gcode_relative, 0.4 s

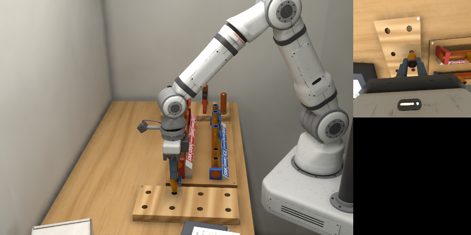R 361 375 101, 0 0 -100, 54 -84 0, 23. Base. Camera -246 1136 749, 55 -71 -43, -80 -61 -2

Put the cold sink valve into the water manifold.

G91 G1 X-11.0 Y-53.2 Z68.6 A0.0 B0.0 C0.0 S15.0
